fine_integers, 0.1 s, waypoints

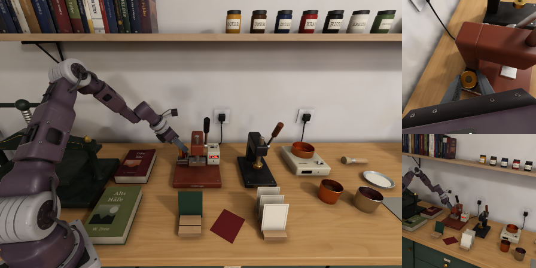R 634 177 960, 56 -15 -82, -27 -96 -1, 36. Camera 175 -396 1415, 63 62 -47, 70 -71 0
63368,17706,96027,28992,-3974,9177,3641

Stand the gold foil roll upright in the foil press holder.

63320,17714,94464,28963,-3896,9084,2600
